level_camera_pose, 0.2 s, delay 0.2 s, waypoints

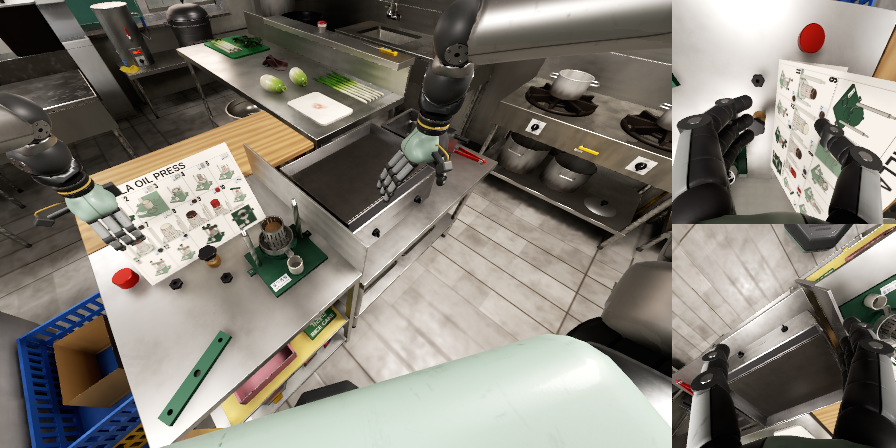R 184 394 440, 0 100 0, -97 0 -24, 126, tips 0 -75 145, 23 74 147, 0 74 147, -23 74 147. L -545 499 382, -3 100 1, -70 -3 71, 71, tips 0 46 145, 23 -44 147, 0 -43 146, -23 -44 146. Base. Camera 727, 0 78 63, 100 0 0
R546599360500600500403500476126t500500500i500500500m500500500r500500500 L364625346497600501430497571071t500500500i500500500m500500500r500500500 B500500500

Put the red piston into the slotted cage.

L338635340499600499432500573072i500499500r500499500
